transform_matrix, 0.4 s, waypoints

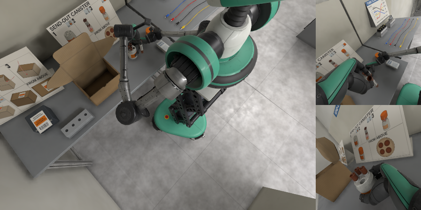R 487 126 904, -25 91 -34, 96 27 1, 54, tips 16 10 124, 21 78 125, 4 80 125, -13 80 122, -27 76 109. L 355 148 1143, -18 -24 -96, -86 51 3, 4, tips 15 -33 124, 16 -60 125, 7 -45 63, -10 -43 56, -22 -42 51. Base. Camera -124 526 1846, 21 -25 -94, -72 -69 2
right matrix: -0.104 0.963 -0.249 0.487 0.323 0.270 0.907 0.126 0.941 0.014 -0.339 0.904; gripper: 0.054; thumb: 0.016 0.010 0.124; index: 0.021 0.078 0.125; middle: 0.004 0.080 0.125; ring: -0.013 0.080 0.122; little: -0.027 0.076 0.109
left matrix: -0.479 -0.859 -0.178 0.355 -0.827 0.510 -0.236 0.148 0.294 0.035 -0.955 1.143; gripper: 0.004; thumb: 0.015 -0.033 0.124; index: 0.016 -0.060 0.125; middle: 0.007 -0.045 0.063; ring: -0.010 -0.043 0.056; little: -0.022 -0.042 0.051
base: 0.000 0.000 0.000

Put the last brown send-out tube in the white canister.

right matrix: -0.104 0.963 -0.250 0.487 0.323 0.270 0.907 0.126 0.941 0.014 -0.339 0.914; gripper: 0.037; thumb: 0.017 0.046 0.117; index: 0.020 0.059 0.121; middle: 0.004 0.065 0.122; ring: -0.013 0.074 0.121; little: -0.028 0.074 0.109
left matrix: -0.512 -0.839 -0.183 0.399 -0.810 0.543 -0.222 0.117 0.285 0.035 -0.958 1.135; gripper: 0.000; thumb: 0.018 -0.053 0.117; index: 0.019 -0.040 0.117; ring: -0.010 -0.042 0.056; little: -0.021 -0.041 0.051
